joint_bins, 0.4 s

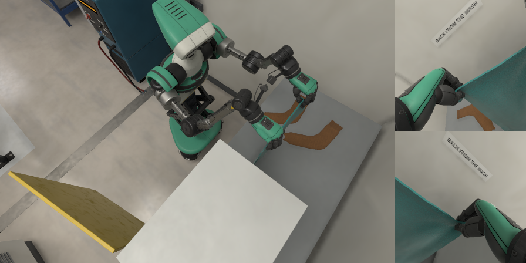R joints 92 14 -24 75 23 -97 19, 659 -172 1295, 34 0 -94, 94 -1 34, 0, tips 15 41 125, 21 51 126, 4 49 126, -12 48 122, -27 49 110. L joints 96 -1 -29 67 14 -96 27, 658 47 1294, 34 1 -94, -94 0 -34, 0, tips 14 -44 124, 22 -52 126, 3 -50 127, -12 -47 122, -28 -49 110. Torso joints 248. Base. Camera 636 -535 1993, -30 27 -91, 75 66 -5

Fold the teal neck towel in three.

126 128 128 130 128 128 129 1 128 128 128 128 128 128 128 128 128 128 128 128 128 128 128 126 129 127 130 129 128 129 0 128 128 128 128 128 128 128 128 128 128 128 128 128 128 128 128 128 128 128
